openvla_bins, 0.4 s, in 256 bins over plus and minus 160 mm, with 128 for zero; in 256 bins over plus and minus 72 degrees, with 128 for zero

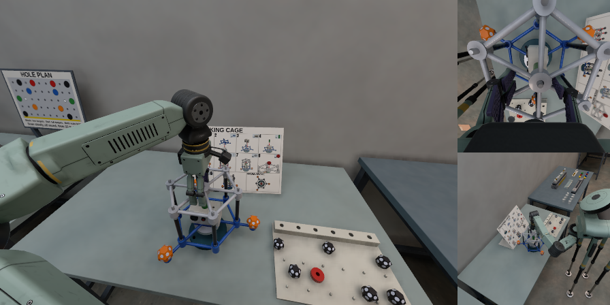R -78 110 496, 0 83 56, 16 -55 82, 69. Base. Camera 581, 0 -83 -55

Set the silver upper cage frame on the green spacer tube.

128 129 128 128 128 128 181 128 128 128
